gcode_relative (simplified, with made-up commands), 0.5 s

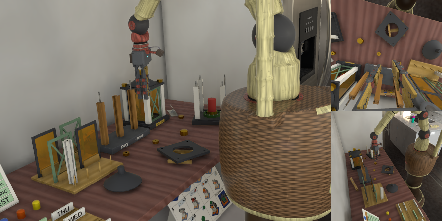R 604 -37 249, 0 -1 -100, -33 94 -1, 35. Base. Camera -476 1175 697, 60 -74 -31, -79 -61 -7

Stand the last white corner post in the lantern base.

G91 G1 X5.7 Y120.7 Z-8.5 A-0.1 B0.1 C-1.8 S34.8
